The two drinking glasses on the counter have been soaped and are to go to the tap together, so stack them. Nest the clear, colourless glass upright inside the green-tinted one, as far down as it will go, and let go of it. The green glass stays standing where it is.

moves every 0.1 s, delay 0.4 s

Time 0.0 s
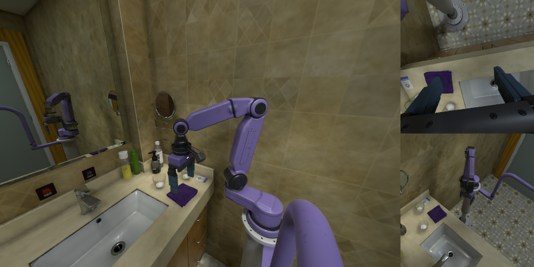C518 R480585356500600500450500413094e545514369

hold
R496502506
R490505515501501501500
R483509526502501503500
R477512535502502504500
R473514541503502504500
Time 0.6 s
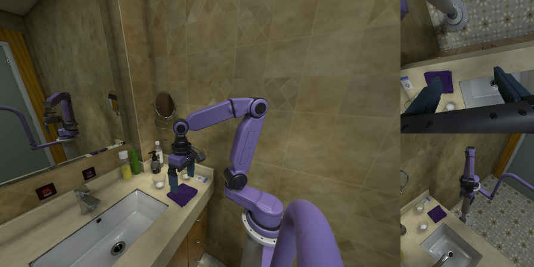C518 R480585357500600500450500413094e545514369

R471515544503502505500
R471515545503502505500
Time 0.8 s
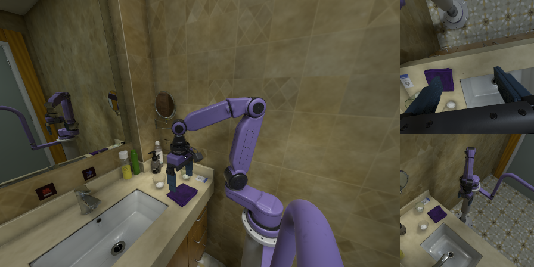C518 R477587361499600501449500414094e544513368

R471515545504502505500
R471515545504502505500
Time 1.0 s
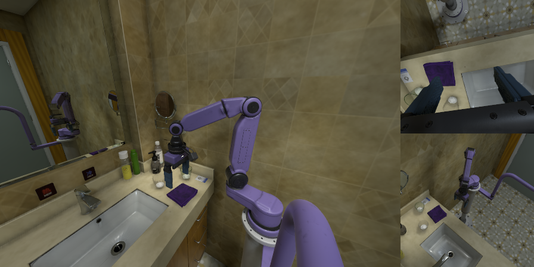C518 R472589369496600503448500415094e540513368

R471515544503502505500
R470515544503502505500
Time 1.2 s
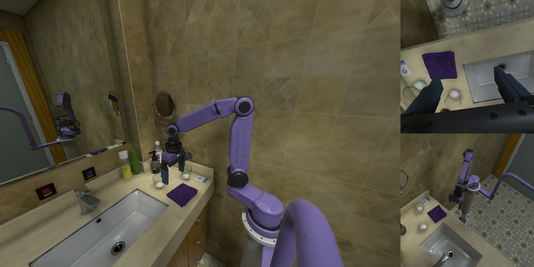C518 R466593379493600505447500415094e534512370

R470515545504502505500
R471516544504502505500
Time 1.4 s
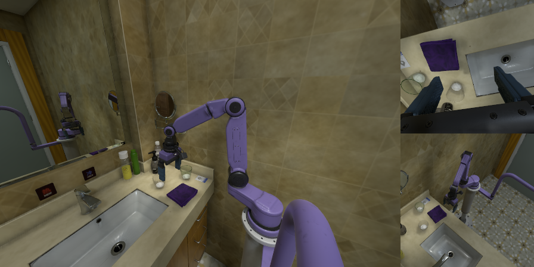C518 R459596389490599508445501416094e528513372

R471518543503502505500
R472521542503502505500
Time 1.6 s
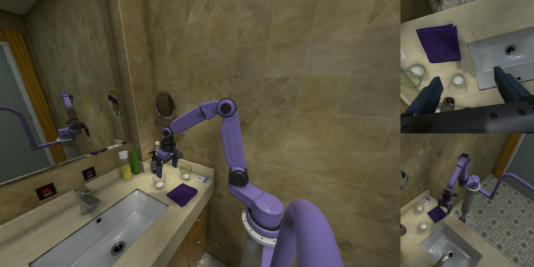C518 R453600399487599509444500417094e521514376

R473525541504502505500
R476528536504502505500
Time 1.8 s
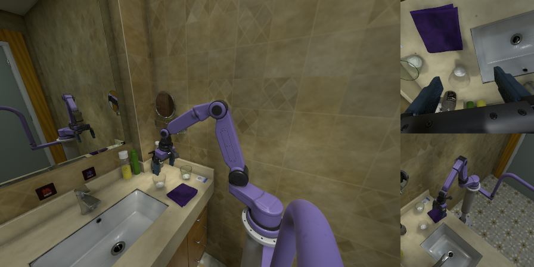C518 R447603409484598512443501418094e515517380

R480530529503502505500
R486529520502502504500
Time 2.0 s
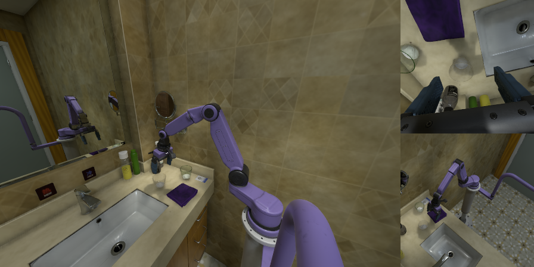C518 R441608419481597514441500419094e509520385

R492526510502501503500
R496517504
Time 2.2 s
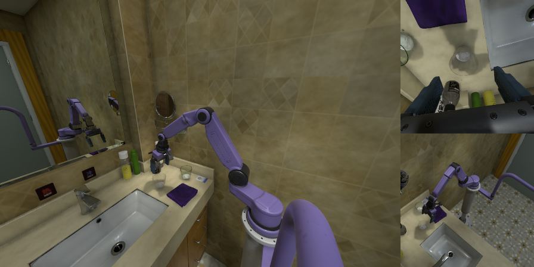C518 R435614427478596518440501420094e502525390

R498507501
hold
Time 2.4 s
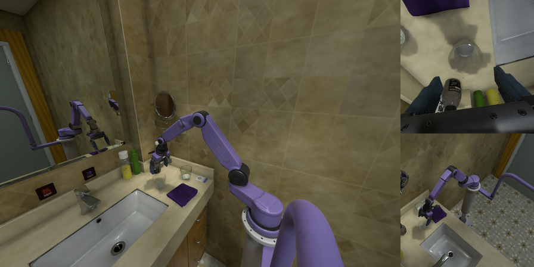C518 R432620433475595520439500421094e498530394

hold
R500500499
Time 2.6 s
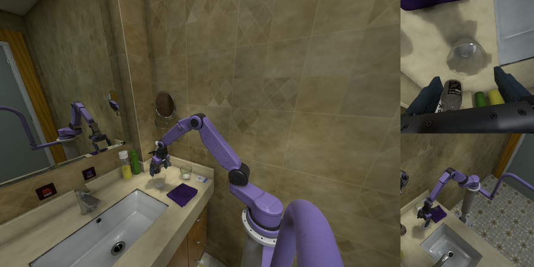C518 R430626435473594521439500421094e495533396

R500505498
R499511497
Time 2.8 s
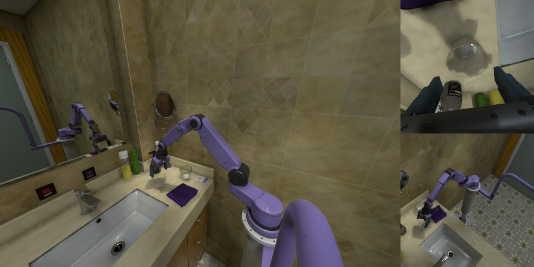C518 R430626435473594521439500421094e494534397

R499515498
R500516499
R500514499
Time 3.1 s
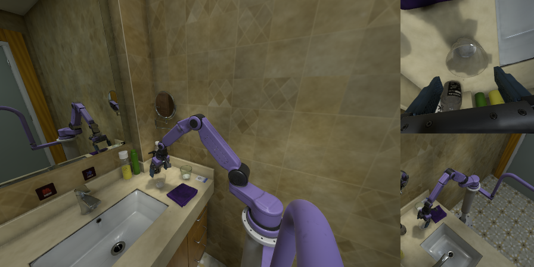C518 R430627435473594521439500421094e494534397

R500512499
R500509500
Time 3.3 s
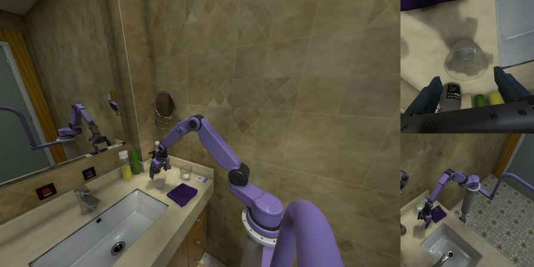C518 R430630434473594521439500421094e493534397

R500506500
hold
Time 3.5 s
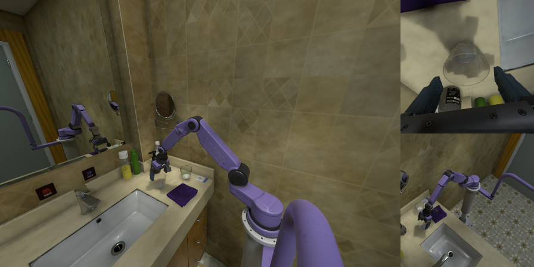C518 R430633434473594521439500421094e492536397

hold
R500500500500500500486
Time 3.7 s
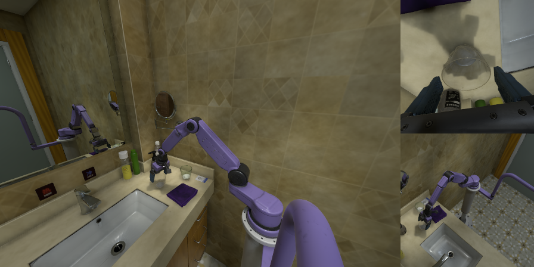C518 R430635434473594521439500421094e490537398

hold
hold
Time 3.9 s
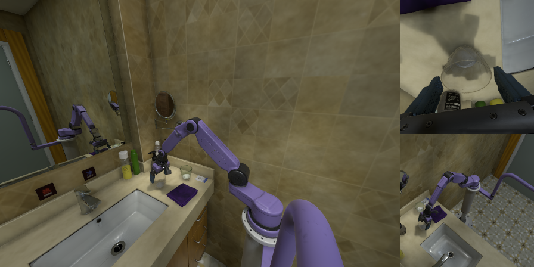C518 R430637434473594521439500421094e490538398

hold
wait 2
R500500500500500500493
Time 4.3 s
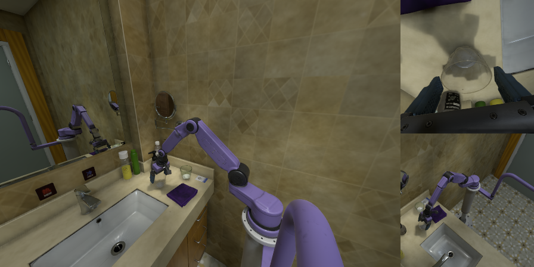C518 R430637434473594521439500421094e490538398

R500500500500500500504
hold
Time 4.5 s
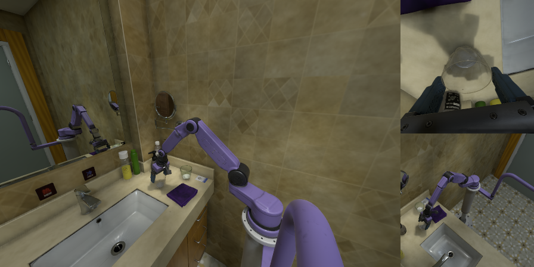C518 R430637434473594521439500421085e490538398

hold
hold
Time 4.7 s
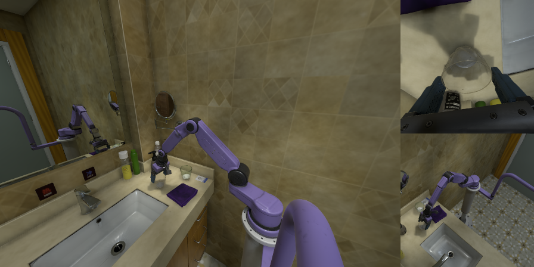C518 R430637434473594521439500421085e490538398

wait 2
R501496501
R502490501
R505482503
R509475505
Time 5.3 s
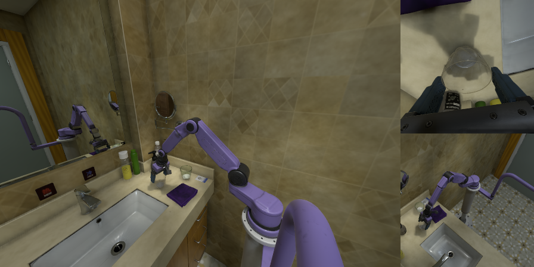C518 R430637434473594521439500421085e490538398

R514471508
R518469510
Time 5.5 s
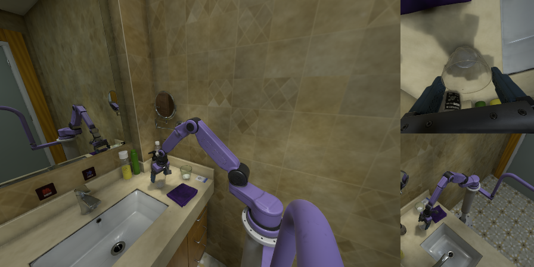C518 R430636434473594521439500421085e490538398

R522470513
R525473515
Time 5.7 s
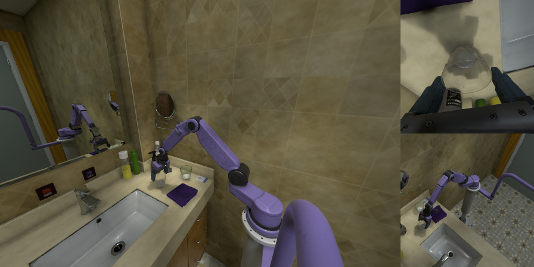C518 R431632435473594521439500421085e492536398

R528481516
R529488517e526492507
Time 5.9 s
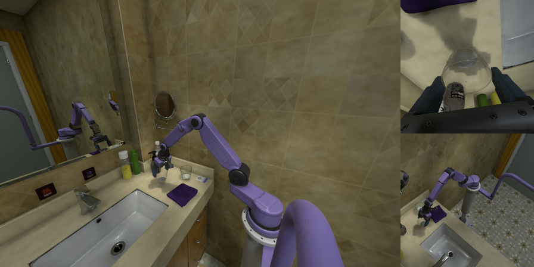C518 R434626436473594521439500421085e496532397

R530494517
R531498517
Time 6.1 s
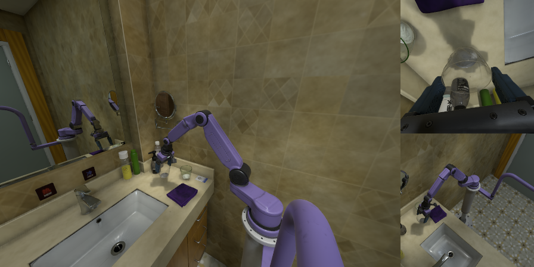C518 R439619439473594521439500421085e502528397

R529499517
R528500517
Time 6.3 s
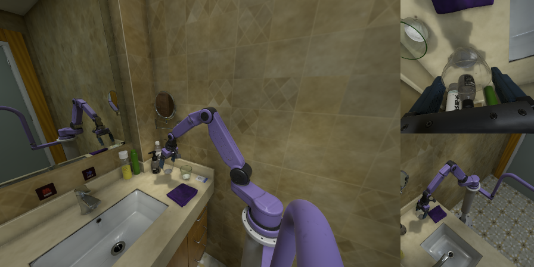C518 R445615443473594521439500421085e508526398

R526500515
R523500513
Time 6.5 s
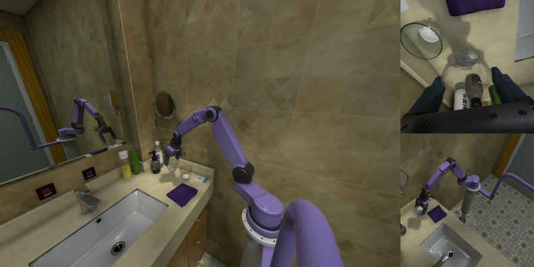C518 R452613446473594521439500421085e513524400

R519500511
R516499509
